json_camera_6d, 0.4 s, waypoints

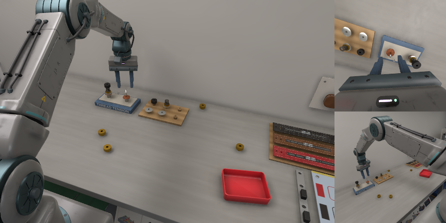R -177 -114 1014, -2 82 58, -100 1 -5, 42. Base. Camera 1435, 3 -81 -58
{"arm": {"position": [-0.177, -0.114, 1.014], "rotation": [0.051, 0.577, -0.815, -0.998, 0.011, -0.054], "gripper": 0.042}, "base": [0.000, 0.000, 0.000]}

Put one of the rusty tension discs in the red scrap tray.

{"arm": {"position": [-0.179, -0.070, 1.045], "rotation": [0.051, 0.578, -0.815, -0.998, 0.011, -0.054], "gripper": 0.042}, "base": [0.000, 0.000, 0.000]}
